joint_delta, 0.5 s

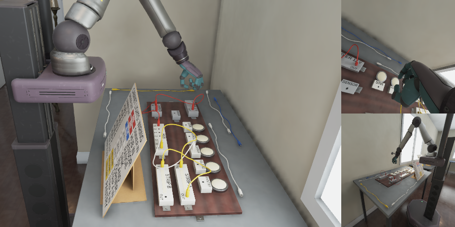R joints -48 44 -20 107 -48 16 90, 506 203 1009, -10 -5 -99, 98 -19 -9, 8, tips 18 30 107, 18 64 108, 6 43 74, -10 40 66, -22 39 60. Torso joints 853. Base. Camera 265 -984 1510, 12 88 -46, 99 -10 6

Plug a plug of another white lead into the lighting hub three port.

R616665519393574256540501t500500500i499500500m500500500r500500500l500500500 B500500500
